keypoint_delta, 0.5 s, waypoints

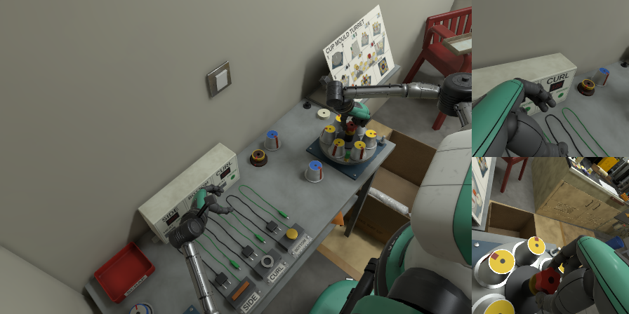R 335 873 811, 0 100 0, 96 0 27, 21, tips 15 22 124, 15 70 125, 6 45 63, -10 43 56, -22 42 51. L -118 837 503, 61 71 35, 50 0 -87, 54, tips 15 -12 125, 24 -81 126, 7 -81 125, -10 -40 66, -22 -39 59. Base. Camera 1000, -8 78 62, 100 10 0

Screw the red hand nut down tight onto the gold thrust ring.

R499498500494500504510500496t500495500i500506500m500500502r500500501l501500500 L499499499501500501501500501t500501500i500500500r500500500l500500499 B500500500
